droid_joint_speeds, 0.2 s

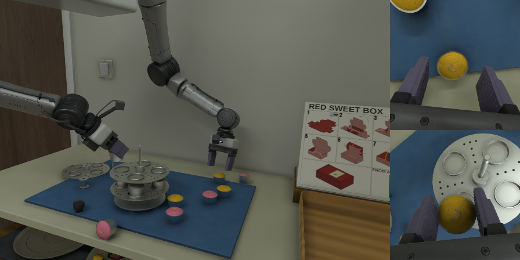R joints -39 7 -47 106 7 -36 136, 41 99 179, 18 68 -71, 97 -26 0, 48. L joints -24 29 5 85 48 -67 76, 215 420 79, 0 -26 -96, -100 0 0, 64. Torso joints 704. Base. Camera 676 -398 426, -56 80 -23, 81 58 4

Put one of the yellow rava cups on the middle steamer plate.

[0.09, -0.09, 0.00, -0.16, 0.02, 0.03, -0.02, 0.51, -0.02, -0.01, 0.00, 0.01, 0.00, 0.01, 0.00, 0.32, 0.001, 0.000, 0.000, 0.00]
